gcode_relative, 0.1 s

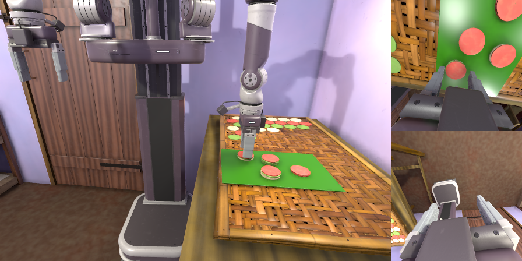R 348 -224 302, 0 0 -100, 0 -100 0, 94. L 311 353 75, 0 0 -100, 100 -7 0, 59. Base. Camera 924 198 377, -93 -1 -37, -2 100 1

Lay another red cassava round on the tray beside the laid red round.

T2 G91 G1 X-0.8 Y0.4 Z-4.0
